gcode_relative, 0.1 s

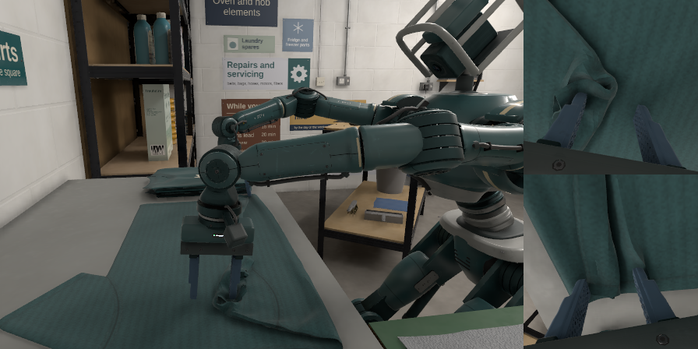R 557 -235 830, -18 -1 -98, 98 1 -18, 48. L 652 270 825, 10 0 -100, 100 -1 10, 52. Base. Camera 658 800 1153, -16 -96 -24, -99 16 0

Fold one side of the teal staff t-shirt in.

T1 G91 G1 X4.9 Y0.0 Z-0.8 A-0.1 B-1.6 C0.0 S48.2
T2 G91 G1 X5.6 Y0.2 Z1.1 A0.0 B-1.9 C0.0 S52.4
